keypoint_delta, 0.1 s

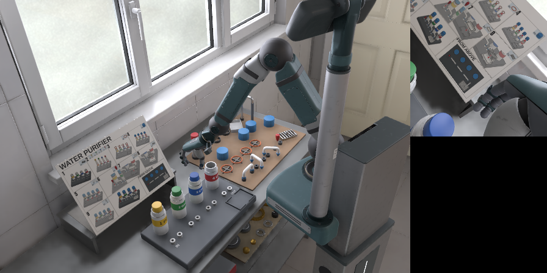R -108 980 1218, -1 100 0, -90 -1 44, 50, tips 15 14 124, 21 79 125, 4 80 125. Base. Camera 1166, -4 57 82, 100 6 0

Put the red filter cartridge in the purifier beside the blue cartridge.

R499501549494501498507501504t500500500i500500500m500500500 B500500500
